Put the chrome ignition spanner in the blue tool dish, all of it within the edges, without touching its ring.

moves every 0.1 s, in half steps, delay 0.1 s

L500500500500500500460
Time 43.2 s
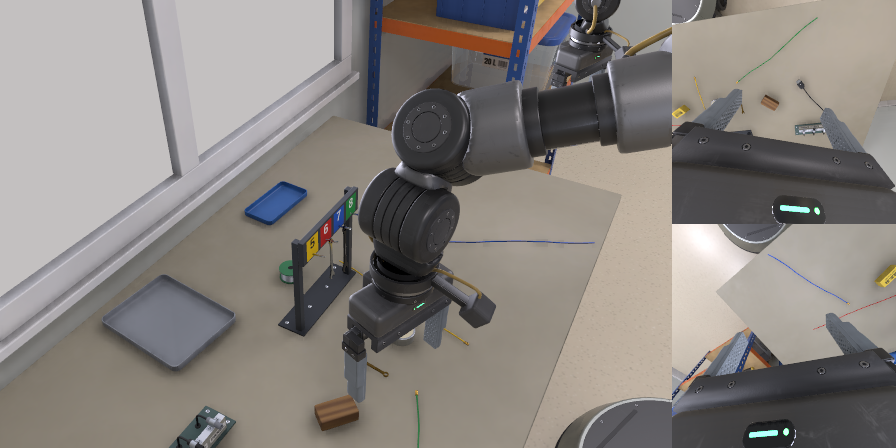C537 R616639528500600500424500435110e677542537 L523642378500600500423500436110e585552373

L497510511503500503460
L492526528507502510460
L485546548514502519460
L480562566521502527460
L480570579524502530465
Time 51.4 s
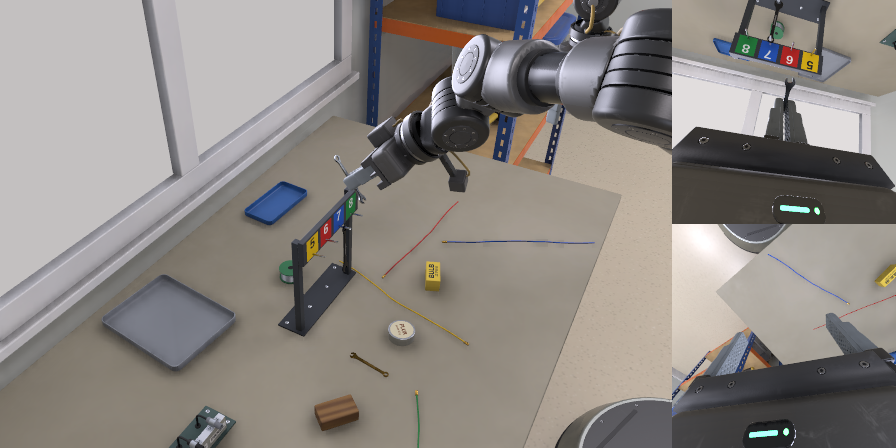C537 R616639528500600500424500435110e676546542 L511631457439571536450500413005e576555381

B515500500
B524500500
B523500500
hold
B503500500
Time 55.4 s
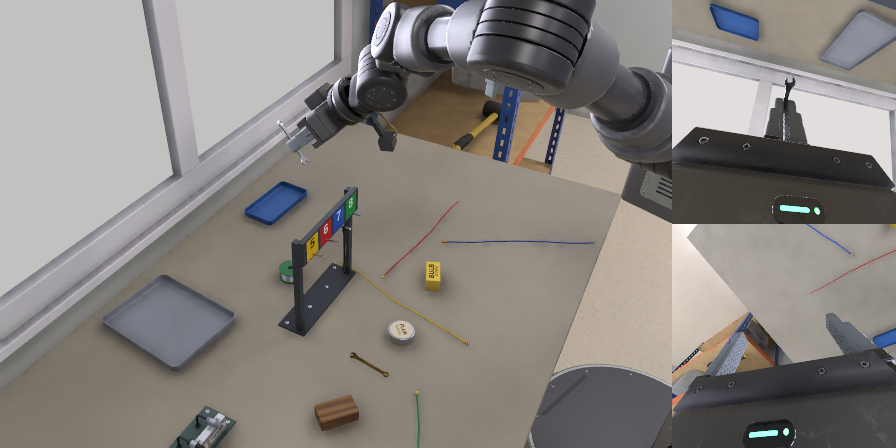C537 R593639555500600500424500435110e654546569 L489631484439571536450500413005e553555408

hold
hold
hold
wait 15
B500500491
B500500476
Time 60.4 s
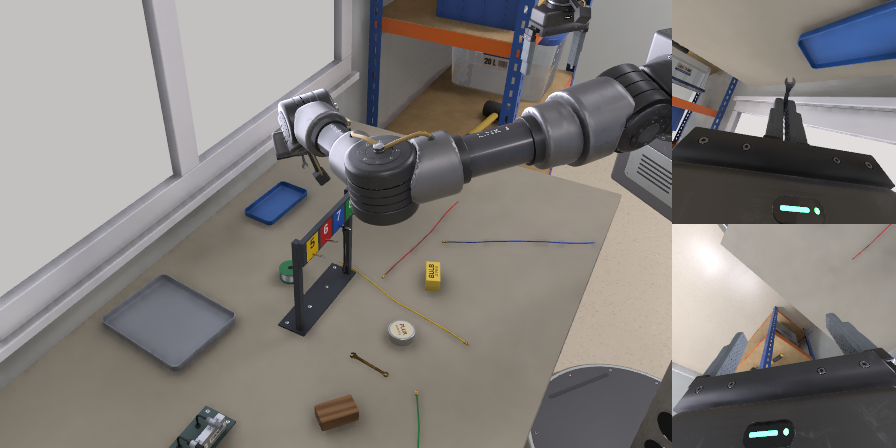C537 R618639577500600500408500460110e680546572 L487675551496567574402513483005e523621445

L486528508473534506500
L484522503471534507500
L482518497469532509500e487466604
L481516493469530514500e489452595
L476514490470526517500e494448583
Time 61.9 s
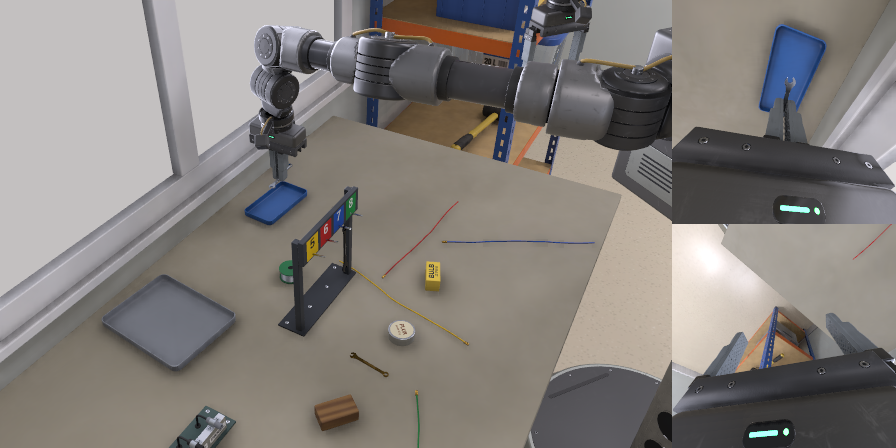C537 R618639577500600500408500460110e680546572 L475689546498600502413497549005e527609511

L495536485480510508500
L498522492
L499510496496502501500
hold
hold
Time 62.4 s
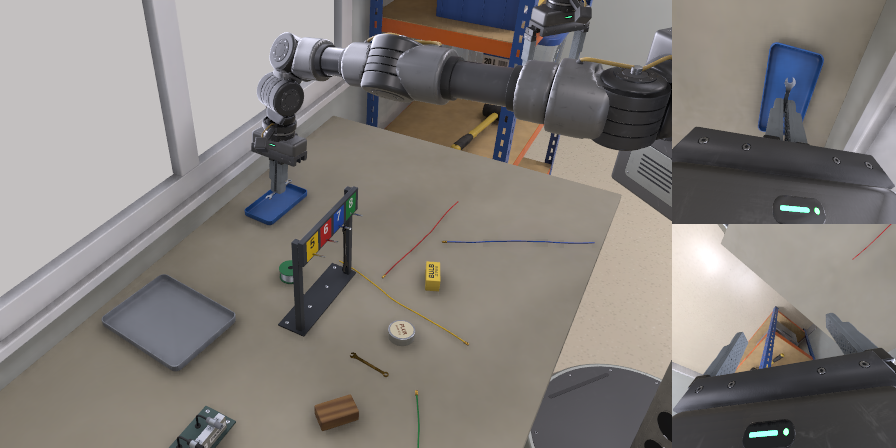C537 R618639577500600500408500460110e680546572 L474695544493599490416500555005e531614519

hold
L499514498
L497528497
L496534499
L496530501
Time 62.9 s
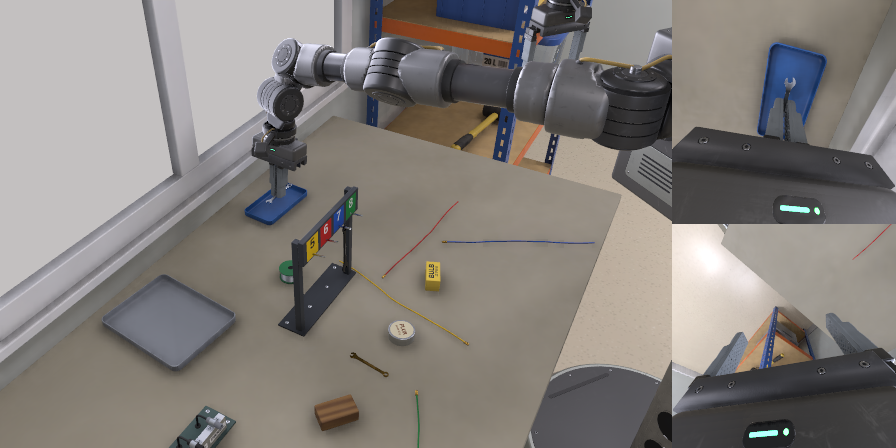C537 R618639577500600500408500460110e680546572 L474698543494599490416500555005e532616521

L498522501
L498514501
L500506500501498502500
L500502500
hold
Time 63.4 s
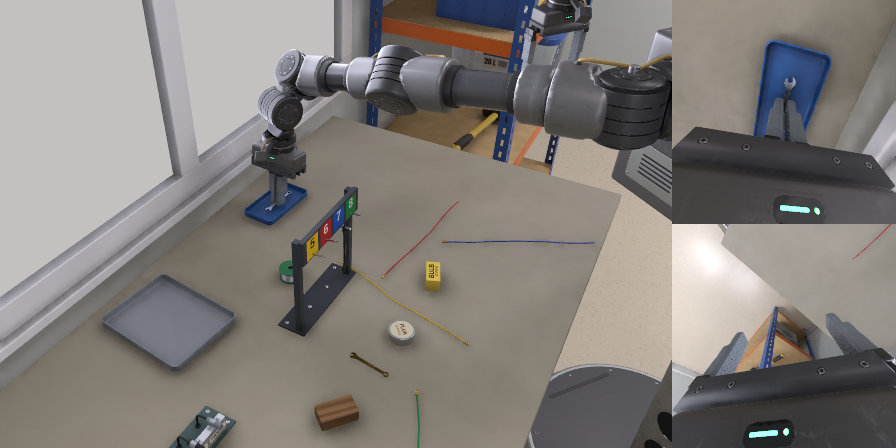C537 R618639577500600500408500460110e680546572 L474703544493599490416499554005e534620522

hold
hold
L500500500500500500514
hold
hold
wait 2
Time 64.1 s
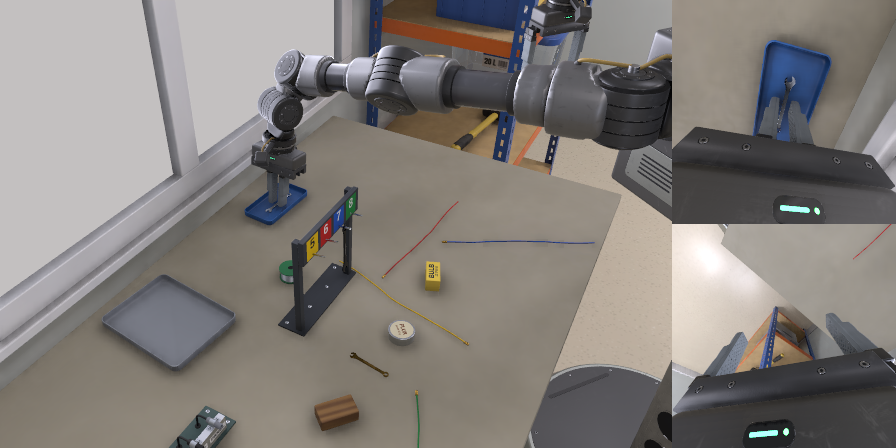C537 R618639577500600500408500460110e680546572 L474703543493599490416499554019e534621522

hold
L500492500
L500478500
L502456499
L502432499e485446486
L502412499499500498537e482424480
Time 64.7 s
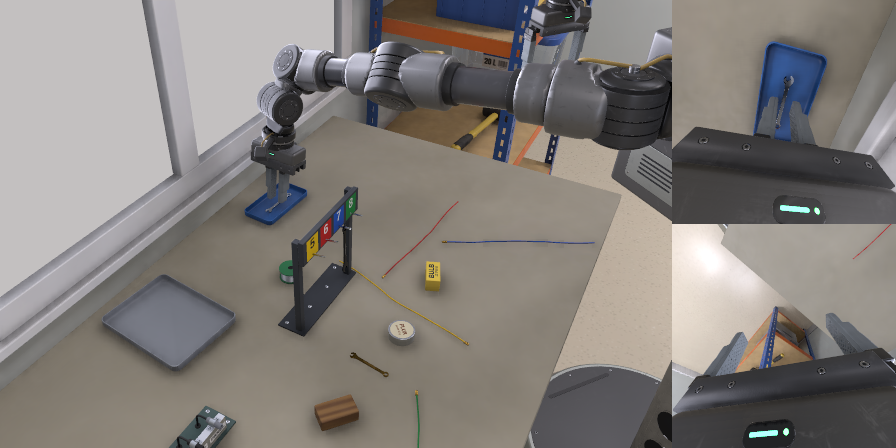C537 R618639577500600500408500460110e680546572 L474697544493599490416499554019e532615520

L502402499e487422485
L501408498e493430490
L502428499
L502454499
hold
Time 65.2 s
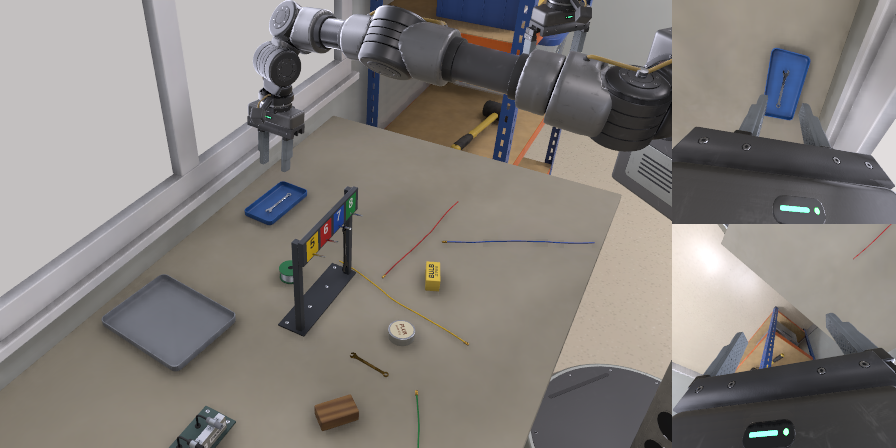C537 R618639577500600500408500461110e680546572 L474678543493599490416500554052e530601518

hold
L500500500
hold
hold
hold
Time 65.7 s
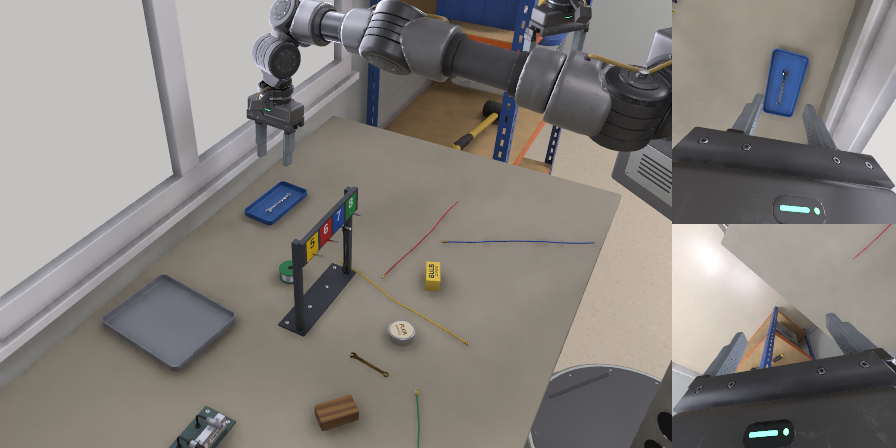C537 R618639577500600500408500460110e680546572 L474675543494599490416500554056e531599518

hold
hold
hold
hold
hold
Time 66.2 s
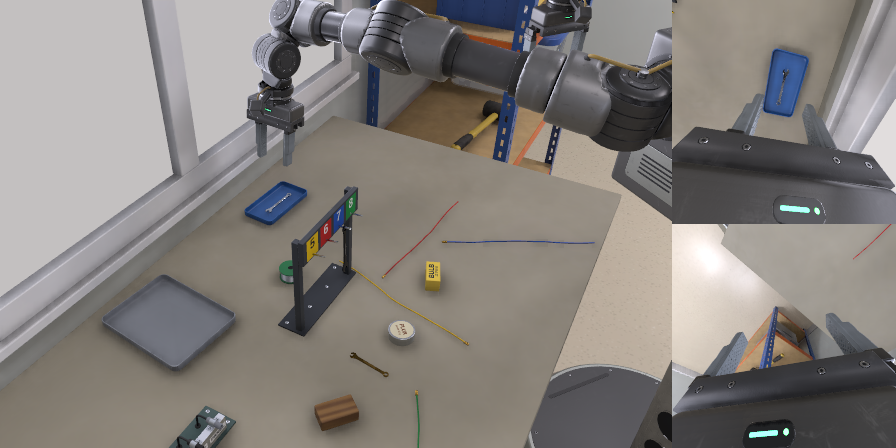C537 R618639577500600500408500460110e680546572 L474675544494599490416500554056e531599518

hold
hold
hold
hold
hold
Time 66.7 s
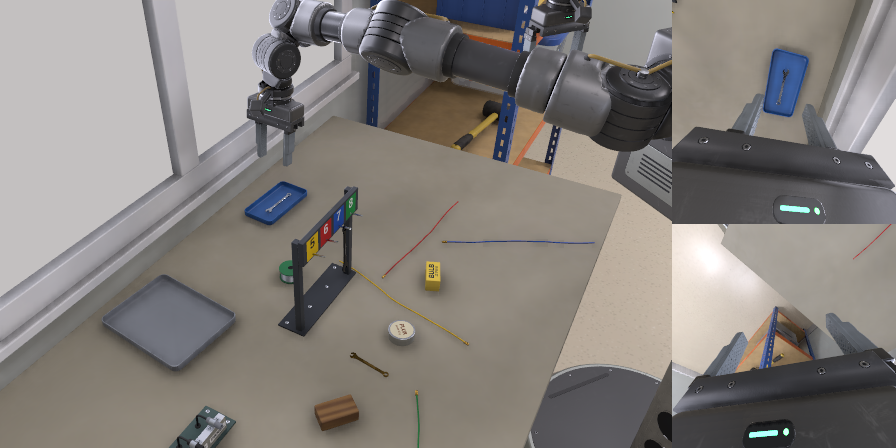C537 R618639577500600500408500460110e680546572 L474675544494599490416500554056e531599518

done
